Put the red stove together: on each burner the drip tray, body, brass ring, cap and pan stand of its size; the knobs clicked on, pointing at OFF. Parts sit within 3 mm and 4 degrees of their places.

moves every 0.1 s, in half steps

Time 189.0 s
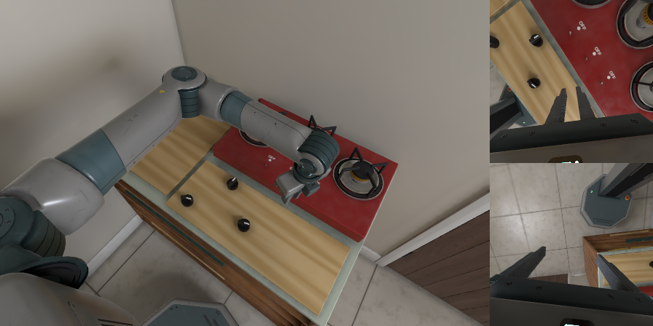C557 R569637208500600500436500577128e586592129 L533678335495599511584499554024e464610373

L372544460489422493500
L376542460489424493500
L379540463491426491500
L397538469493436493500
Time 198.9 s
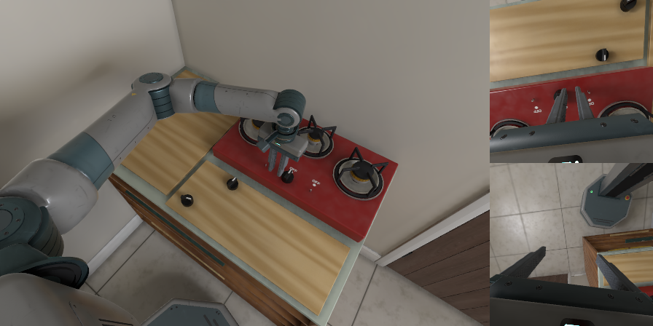C557 R569636208500600500436500577128e586592129 L525681361499600499419500559024e442619379

L373534504500504500500
L375534505500504500500
L377532505500504500500
L393532503e399496503
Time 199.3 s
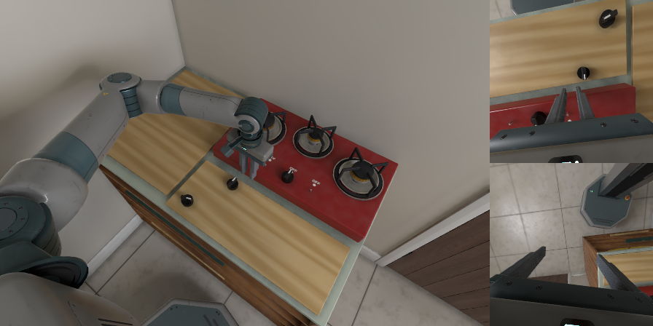C557 R569636208500600500436500577128e586593129 L504687362500600500420500560024e421621381

L417530501500502500500
L450524501
L474518499
L490512499
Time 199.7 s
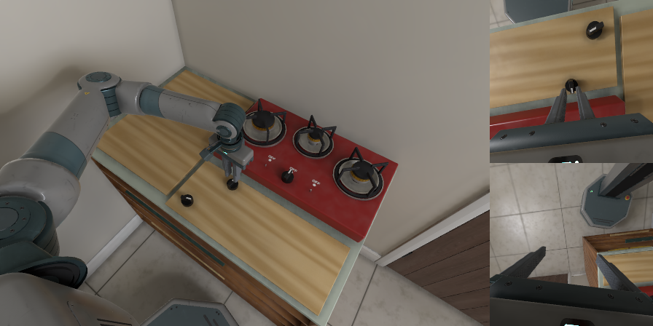C557 R569636208500600500436500577128e586593129 L493691362500600500421500561024e410620381

hold
hold
hold
L498508500
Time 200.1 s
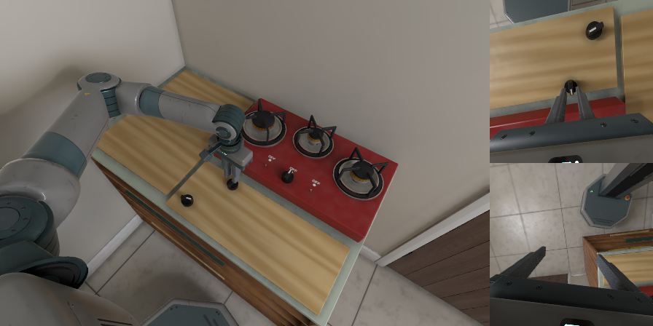C557 R569636208500600500436500577128e586593129 L492692362500600500421500561024e410621381

L498518500
L498534500502502500500
L498542500
L498542498
